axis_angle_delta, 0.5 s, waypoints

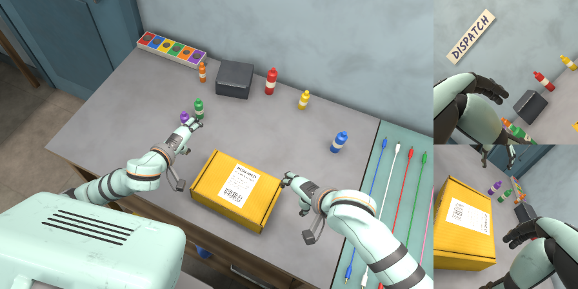R 440 -175 178, 6 7 -100, 60 79 9, 67, tips 12 -1 104, 18 78 105, 3 79 105. L 490 129 172, 59 -4 -81, -81 4 -59, 66, tips 13 0 104, 18 -78 105, 4 -78 105. Base. Camera 109 -140 903, 46 24 -86, 44 -90 -1

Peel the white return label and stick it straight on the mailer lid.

done
